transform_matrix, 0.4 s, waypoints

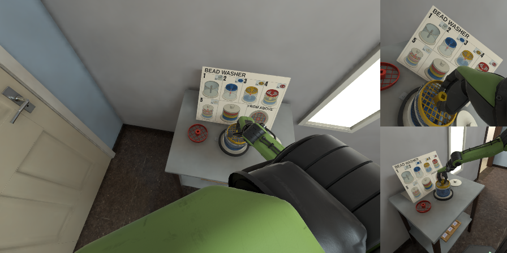R 363 -405 126, 3 -1 -100, 81 -58 3, 19, tips 15 28 124, 23 62 125, 6 62 125, -10 43 56. Base. Camera 110 -28 885, 44 -20 -88, -42 -91 0
matrix: 0.584 0.811 0.025 0.363 0.812 -0.584 -0.011 -0.405 0.006 0.027 -1.000 0.126; gripper: 0.019; thumb: 0.015 0.028 0.124; index: 0.023 0.062 0.125; middle: 0.006 0.062 0.125; ring: -0.010 0.043 0.056
base: 0.000 0.000 0.000

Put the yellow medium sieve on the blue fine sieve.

matrix: 0.583 0.812 0.024 0.362 0.813 -0.583 -0.009 -0.405 0.006 0.025 -1.000 0.117; gripper: 0.005; thumb: 0.016 0.046 0.119; index: 0.022 0.051 0.122; middle: 0.006 0.054 0.121
